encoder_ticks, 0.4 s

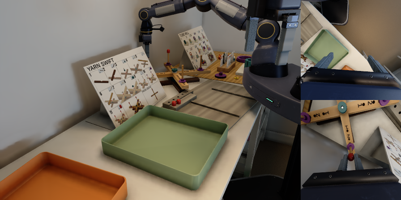R joints 35 53 13 41 -28 78 -19, 562 -544 194, 1 1 -100, 10 100 1, 20. L joints 3 8 0 87 -20 84 -1, 420 324 404, 0 0 -100, 0 100 0, 110. Torso joints 594. Base. Camera 749 803 540, -13 -90 -42, -99 16 -3
2451,2651,2199,2512,1726,2935,1832,20,2085,2138,2051,3038,1819,3007,2035,110,594,0,0,2048

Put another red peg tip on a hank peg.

2460,2674,2194,2527,1725,2896,1834,0,2085,2138,2051,3038,1819,3008,2035,110,594,0,0,2048
